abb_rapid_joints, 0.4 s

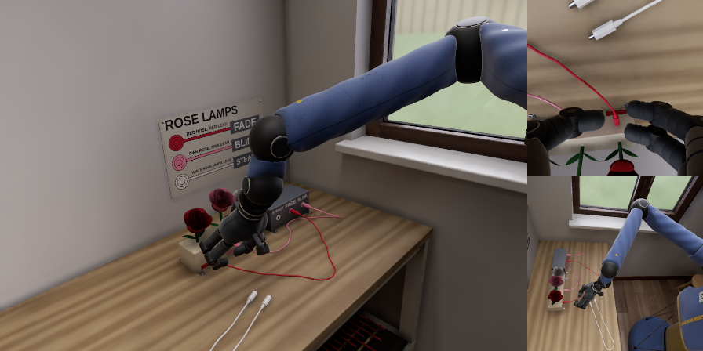R joints 102 25 -111 110 -58 -24 75, 824 21 86, 49 16 -85, -15 98 10, 23, tips 0 -24 159, 15 22 161, -15 22 160. Torso joints 596. Base. Camera 126 243 583, 84 -40 -37, -45 -89 -6
MoveAbsJ [101.8,24.6,-110.7,109.6,-58.2,-23.8,74.7], vmax, fine, tool0;
g_MoveTo 23.2;
Set_thumb [0.0,-23.5,158.6];
Set_index [15.2,22.2,160.5];
Set_middle [-15.2,22.1,160.4];
Set_torso [596.2];
Set_base [0.0,0.0,0.0];

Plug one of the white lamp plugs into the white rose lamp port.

MoveAbsJ [99.9,27.7,-108.7,120.8,-63.1,-33.6,112.8], vmax, fine, tool0;
g_MoveTo 23.5;
Set_index [15.2,21.8,160.4];
Set_middle [-15.2,21.8,160.1];
Set_torso [597.3];
